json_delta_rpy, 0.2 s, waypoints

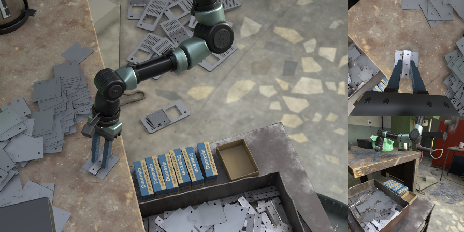R 475 -9 756, 35 -1 -94, -3 -100 0, 22. Camera 1046 576 2056, -49 -31 -81, -51 86 -2

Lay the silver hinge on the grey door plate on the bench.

{"arm": {"position": {"x": 0.0, "y": 0.0, "z": 3.0}, "grip": 0.77}}
